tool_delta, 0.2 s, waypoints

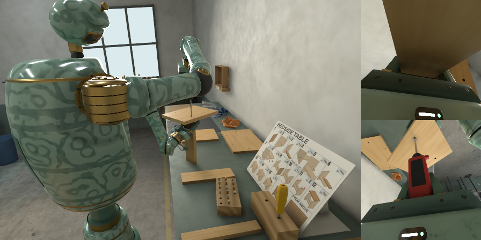R 35 167 1042, -5 87 48, -99 1 -12, 42. L 44 374 1061, 68 -47 56, -64 1 77, 76. Base. Camera 1443, -2 32 95, 100 7 0

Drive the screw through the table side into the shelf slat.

R501498505501499503490 L501501500498499502490 B500500500
